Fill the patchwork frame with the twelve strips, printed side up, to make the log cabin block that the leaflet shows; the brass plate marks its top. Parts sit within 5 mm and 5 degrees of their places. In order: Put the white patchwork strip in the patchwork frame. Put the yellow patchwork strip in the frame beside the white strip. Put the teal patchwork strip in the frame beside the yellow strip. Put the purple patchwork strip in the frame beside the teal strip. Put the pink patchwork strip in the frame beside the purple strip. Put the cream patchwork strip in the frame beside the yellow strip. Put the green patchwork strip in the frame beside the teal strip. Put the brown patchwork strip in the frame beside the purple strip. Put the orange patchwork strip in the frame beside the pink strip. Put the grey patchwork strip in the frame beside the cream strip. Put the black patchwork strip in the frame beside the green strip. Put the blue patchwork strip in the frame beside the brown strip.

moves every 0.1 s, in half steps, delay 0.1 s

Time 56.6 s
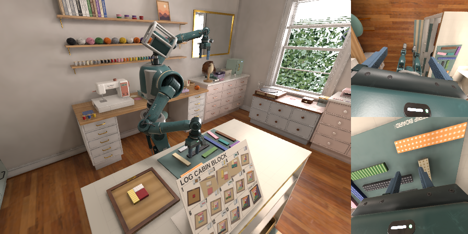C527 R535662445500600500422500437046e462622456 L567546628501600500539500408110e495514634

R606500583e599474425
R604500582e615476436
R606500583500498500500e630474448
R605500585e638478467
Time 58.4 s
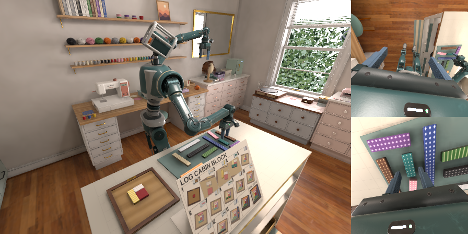C527 R590662489500600500423500436046e526618450 L567546628501600500539500408110e495514634

R499528502
R499534502
R500532500498502499500
R500526500
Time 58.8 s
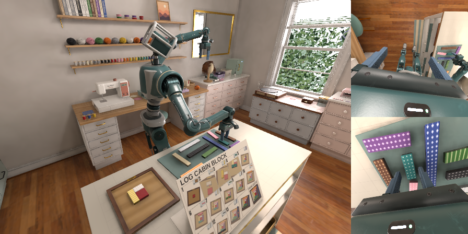C527 R590667489500600500423500436046e525620451 L567547628501600500539500408110e495514634

R500520500
R500514500
R500510500
R500506500
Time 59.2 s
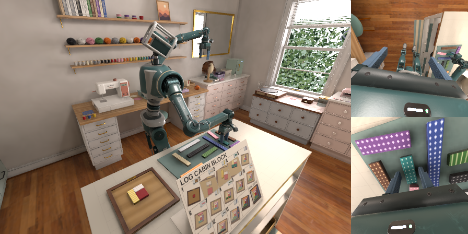C527 R590672489500600500423500437046e525621452 L567546628501600500539500408110e495514634

hold
hold
R500500500500500500477
hold
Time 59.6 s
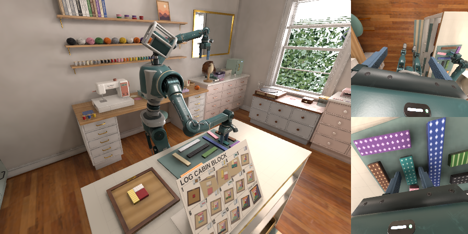C527 R590672489500600500423500437046e524621452 L567546628501600500539500408110e495514634

hold
hold
hold
hold
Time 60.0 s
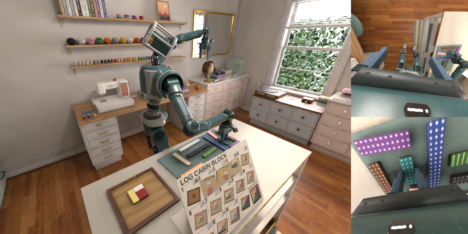C527 R590672489500600500423500437029e524621452 L567546628501600500539500408110e495514634

R500500500500500500493
R500500500500500500504
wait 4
R500488500
R498476499
R497470495500498500500
R492470490500496500500
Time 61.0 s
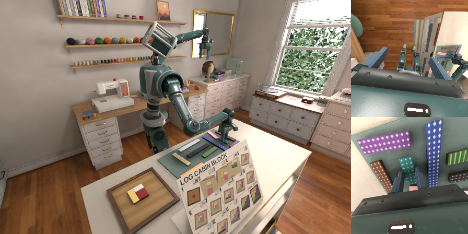C527 R589668489500600500423500436029e525620451 L567546628501600500539500408110e495514634

R477472477500492500500
R462476465502488501500e462476465
R442482445502480501500e440472455
R428490429499474502500e417468448
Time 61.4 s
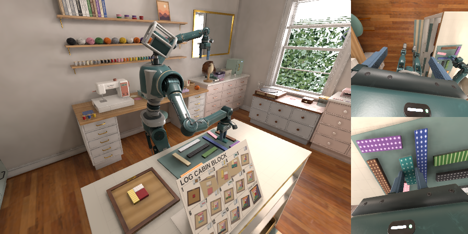C527 R582663481500600501429501429029e517615443 L567547628501600500539500408110e495513634

R416496419498472501500e398472456
R410498413499470502500e381482472
R404500410500468500500
R404500410498466499500
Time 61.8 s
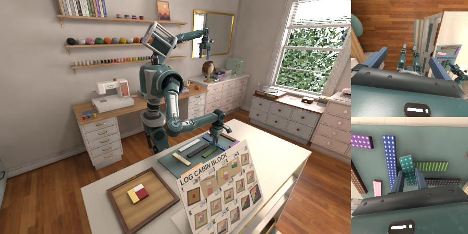C527 R563662464500600501447501415029e492610437 L567546628500600500539500408110e495513634

R406502410498466501500e379486509
R408502411498468501500e387514535
R406502412499468502500e392526553
R405502414499468502500e406520555
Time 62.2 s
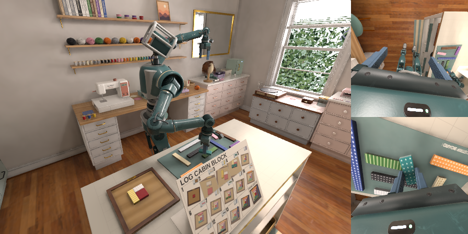C527 R546662448500600500466500406029e473610440 L567547628501600500539500408110e495514634

R406502412499468502500e419514555
R406504412500468500500e433514554
R405504414500466500500e444504545
R405502414499466502500e456502538
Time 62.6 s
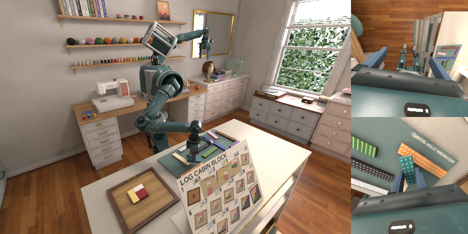C527 R526662429501600500490500401029e455613452 L567547628501600500539500408110e495513634

R407500415499466502500e469504531
R407502415500468500500e479504525
R407502415500468500500e484498514
R407502415500466500500e494500507
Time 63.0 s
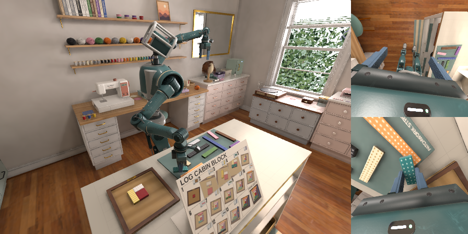C527 R506662410500600500514500401029e448613459 L567546628501600500539500408110e495513634

R407502415499466502500e497492495
R407502415499466502500e504490486
R408500411498466501500e512488478
R412502414498468499500e518488472
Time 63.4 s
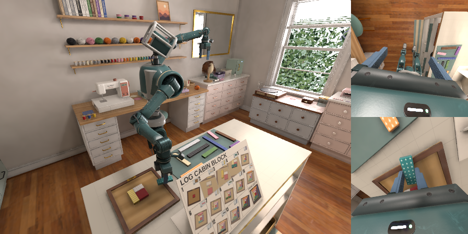C527 R485662392500600501538500408029e447612458 L567546628501600500539500408110e495513634

R419502424500472500500e524486467
R431502434499474502500e528486466
R448502448499480502500e523482469
R461504462499484502500
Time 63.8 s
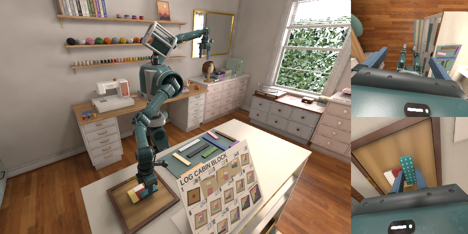C527 R468662376500600501557500418029e453608450 L567546628501600500539500408110e495514634

R476504475498490501500
R486504484498494501500
R494504492
R497504497
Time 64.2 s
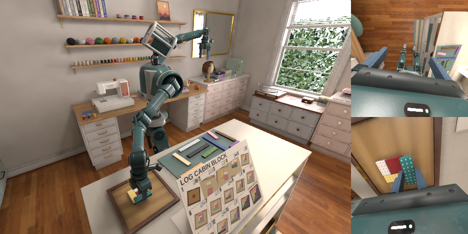C527 R464663372500600500561500421029e454605447 L567546628501600500539500408110e495514634

hold
hold
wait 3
R503508497
R506516493501500498500
